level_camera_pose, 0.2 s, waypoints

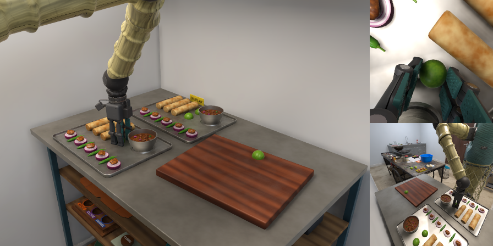R -239 615 1154, 0 100 0, 42 0 91, 38. Base. Camera 639, 0 43 90, 100 0 0
R440654539500600500542500591038 B500500500

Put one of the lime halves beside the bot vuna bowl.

R440654538500600500542500591048
